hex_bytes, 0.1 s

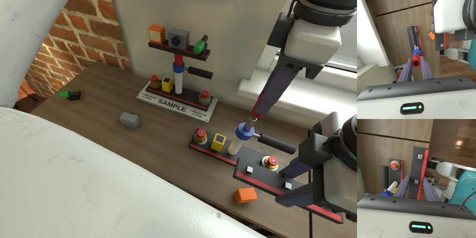R 217 347 82, 0 100 0, -44 0 -90, 46. L 180 256 229, 0 100 0, -46 0 -89, 26. Base. Head 28 54. Camera 515, 0 81 59, 100 0 0

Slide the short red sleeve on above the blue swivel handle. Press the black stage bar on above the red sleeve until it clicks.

800800800800800800B89800800800800800800FFA800800800800800
